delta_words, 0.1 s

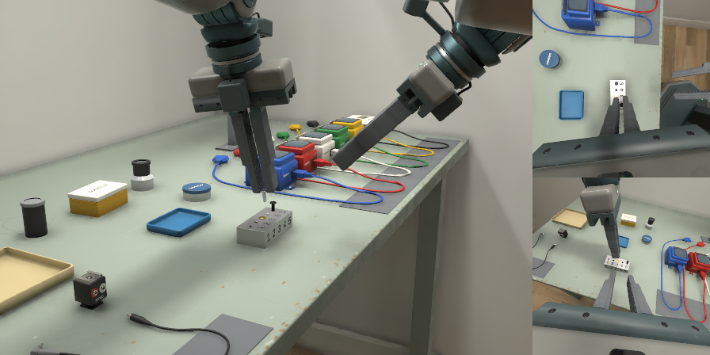R 109 197 777, -67 71 23, 33 0 95, 28. L -4 238 789, 19 97 15, 94 -14 -31, 9. Camera 1041, 0 28 96, 100 0 0

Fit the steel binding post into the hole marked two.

R right 0 L left 8 down 8 away 1 tipaway 2 tipleft 7 close 9
